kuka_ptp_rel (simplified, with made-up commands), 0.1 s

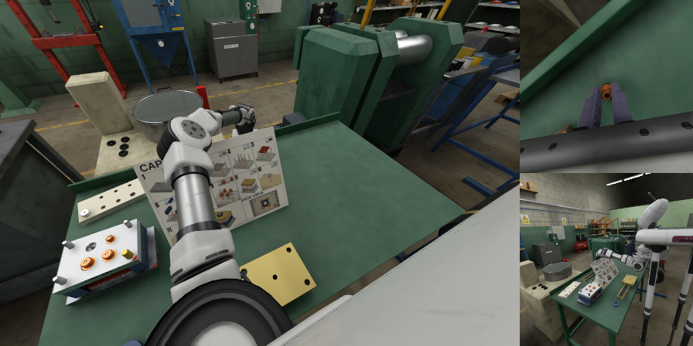R joints 0 104 126 58 -117 -58 -25, 892 -278 28, 19 -8 -98, -41 -91 0, 16. Torso joints 673. Base. Head -26 47. Camera 242 -35 604, 62 -30 -73, -43 -90 0

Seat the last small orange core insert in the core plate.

PTP_REL {A1 -1.54, A2 0.05, A3 -2.85, A4 0.93, A5 2.06, A6 -1.65, A7 0.00}
GRIP(0.2)
